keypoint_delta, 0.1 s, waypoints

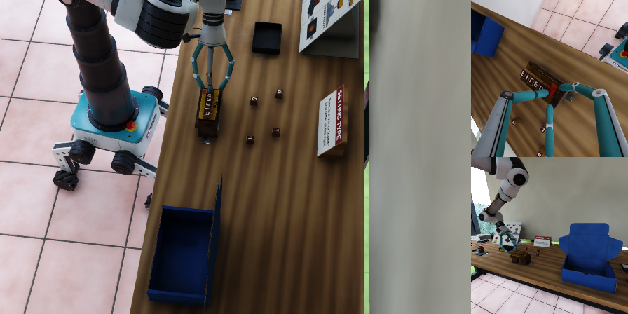R -50 1477 1055, -3 88 -47, 9 47 88, 35, tips 0 -9 197, 27 16 200, -27 16 200. Base. Camera 1568, 1 87 49, 100 -2 0

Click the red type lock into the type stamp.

R498522496497510519495495495t500510502i500500500m500500500 B500501500
